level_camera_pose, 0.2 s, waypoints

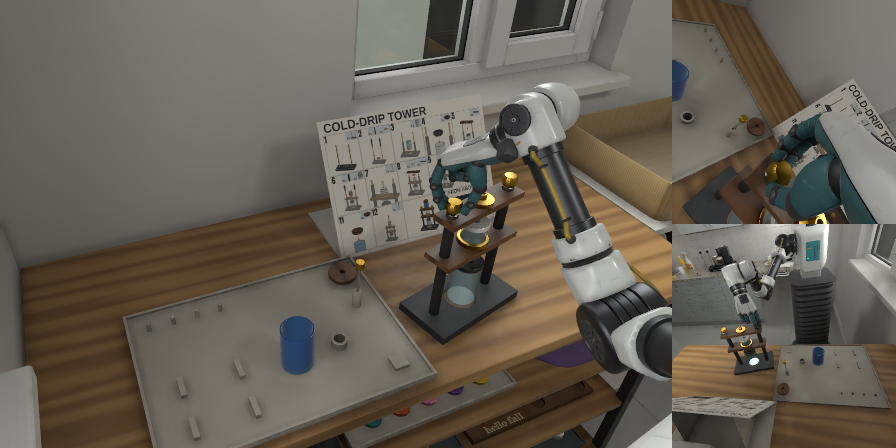R 219 549 806, 0 100 -1, -84 1 54, 21, tips 15 28 124, 24 65 125, 7 64 125, -10 40 58, -22 41 53. Base. Camera 825, 2 60 80, 100 -4 0
R555637452500600499416501554021t500500500i500500500m500500500r500500500l500500500 B500500500

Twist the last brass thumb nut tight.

R555637452500600499452501588006t501511497i499496499m500493497r500500499l500501499
